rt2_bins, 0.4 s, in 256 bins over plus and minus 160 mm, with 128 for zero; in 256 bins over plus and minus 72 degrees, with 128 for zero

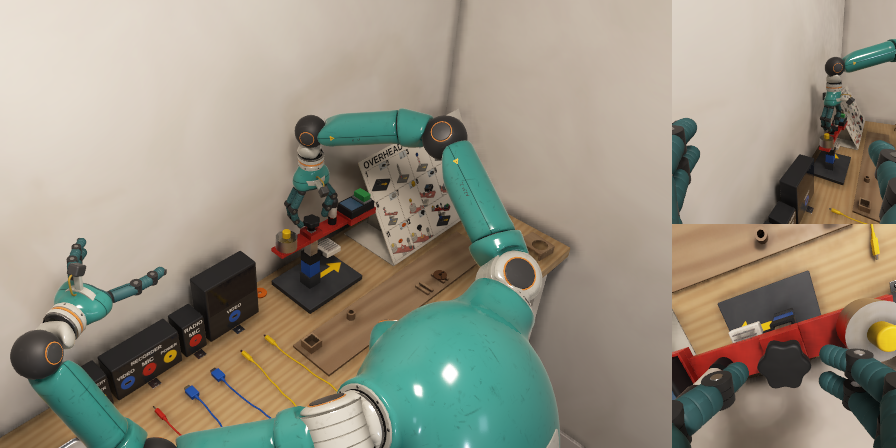R 555 -194 235, -1 0 -100, 28 96 0, 54, tips 0 -36 146, 12 35 147, -12 35 147. L 467 343 468, 50 -87 -7, -87 -49 -11, 126, tips 0 75 145, 12 -74 147, -12 -74 147. Base. Camera -445 738 1297, 55 -56 -62, -70 -71 2

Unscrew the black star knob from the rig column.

0 128 128 121 128 128 128 149 128 129 128 128 126 128 128 126 128 128 128 128 128 128 128 0 128 128 128 128 128 128 128 128 128 128 128 128
